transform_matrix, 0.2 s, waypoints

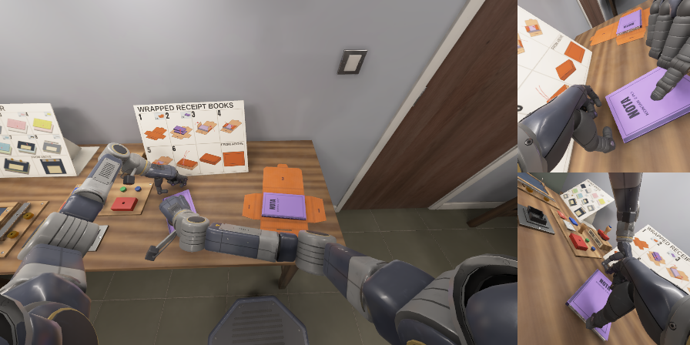R 432 268 56, 29 24 -93, 71 59 38, 69, tips 15 -12 123, 15 101 125, 6 43 74, -10 40 66, -21 38 60. L 569 307 16, -16 -7 -98, -38 92 0, 28, tips 16 -17 106, 16 -77 108, 6 -44 74, -10 -40 67, -22 -39 60. Base. Head -4 50. Camera 111 -3 650, 64 -5 -77, -7 -100 0
right matrix: -0.640 0.711 0.289 0.432 0.768 0.594 0.240 0.268 -0.001 0.376 -0.927 0.056; gripper: 0.069; thumb: 0.015 -0.012 0.123; index: 0.015 0.101 0.125; middle: 0.006 0.043 0.074; ring: -0.010 0.040 0.066; little: -0.021 0.038 0.060
left matrix: -0.909 -0.384 -0.160 0.569 -0.378 0.923 -0.070 0.307 0.175 -0.004 -0.985 0.016; gripper: 0.028; thumb: 0.016 -0.017 0.106; index: 0.016 -0.077 0.108; middle: 0.006 -0.044 0.074; ring: -0.010 -0.040 0.067; little: -0.022 -0.039 0.060
base: 0.000 0.000 0.000
head: -0.071 0.872

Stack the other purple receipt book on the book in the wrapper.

right matrix: -0.651 0.705 0.281 0.432 0.759 0.602 0.249 0.266 0.006 0.375 -0.927 0.047; index: 0.015 0.105 0.123; middle: 0.006 0.044 0.074; little: -0.021 0.039 0.060
left matrix: -0.909 -0.385 -0.158 0.568 -0.380 0.923 -0.066 0.306 0.171 0.000 -0.985 0.008; thumb: 0.016 -0.017 0.107; little: -0.021 -0.039 0.059
base: 0.001 0.001 -0.001
